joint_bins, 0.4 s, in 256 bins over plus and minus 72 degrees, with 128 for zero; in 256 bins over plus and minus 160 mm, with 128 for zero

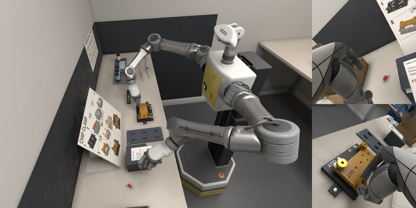R joints 82 58 -97 87 -42 52 99, 587 -125 53, 0 0 -100, -21 98 0, 5, tips 16 37 133, 19 69 134, 7 48 67, -11 46 60. L joints 114 96 -122 128 -144 58 -83, 565 419 143, 32 11 -94, -89 -32 -34, 34, tips 14 -16 125, 16 -86 127, 7 -47 80, -11 -43 71. Torso joints 724. Base. Camera 571 818 891, -9 -73 -67, -99 14 -2

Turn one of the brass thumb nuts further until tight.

131 132 124 136 124 113 148 0 128 128 128 128 127 127 128 128 128 128 128 128 128 128 128 128 128 128 128 84 128 128 128 128 128 128 128 128 128 128 128 128 128 128 128 128
